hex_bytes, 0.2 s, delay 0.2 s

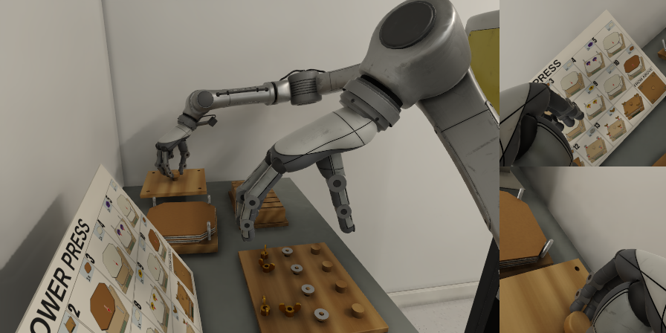R -233 356 948, 0 100 0, -76 0 -65, 21, tips 15 27 134, 26 64 135, 7 65 135, -11 45 63. L 63 197 357, 0 100 0, 100 0 5, 104, tips 9 10 133, 25 -112 135, 6 -113 135, -11 -113 131. Base. Camera 454, 1 33 94, 100 -2 0

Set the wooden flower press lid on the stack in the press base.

A367907707FD7F2839F1680080080080080080080080080080080A7F4800800800800800800000800800800800800800800800800800800800800800800
